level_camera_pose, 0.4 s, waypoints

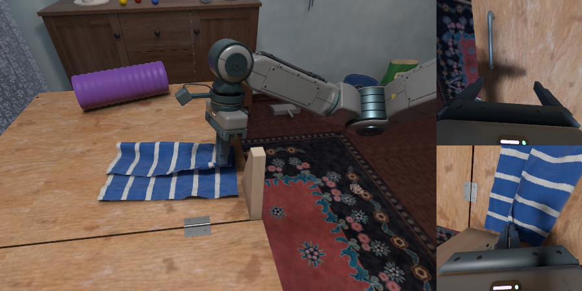R 1 380 407, -8 97 -21, -37 16 91, 2. L -116 347 -262, 0 100 0, -8 0 100, 110. Camera 1276, -1 64 77, 100 2 0
R500595352492597479463516591002 L471587184500600500492500600110

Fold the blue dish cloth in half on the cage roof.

R502595348495595470472527592006 L471587185500600500492500600110
